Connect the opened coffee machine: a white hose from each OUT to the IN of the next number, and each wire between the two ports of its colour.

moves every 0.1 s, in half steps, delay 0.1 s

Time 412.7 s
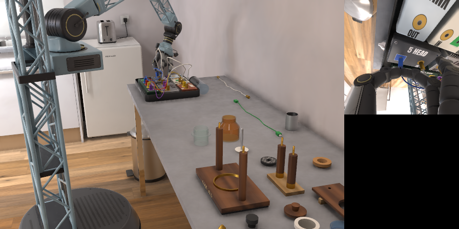C520 R475629807462587469553493416000t500488658i530595676m500506661r470594676e460497748

R495490497508498493500
R487488494517496484500
R484490492524494478500m500487492
R482492491524496478500m500486491
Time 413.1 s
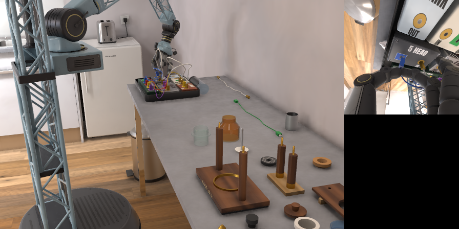C520 R474628806467591474554495416000t500488659i530595676m500506661r470594676e458490746

R487496494519496483500
R493498497512498488500
R496498498508498493500m500488493
Rt500505497i500499501m500491495
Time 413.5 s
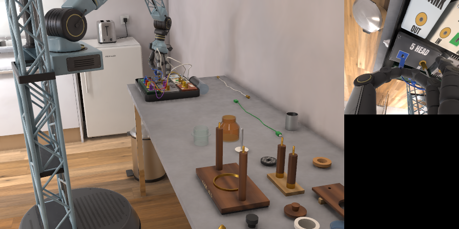C520 R471627806480597486556500417000t500488659i530595676m500506661r470594676e452478742

R501498498501500498500i500501500m500492495r500501500
Rr500502499
Ri500502499r500502499
Ri500502499r500502499
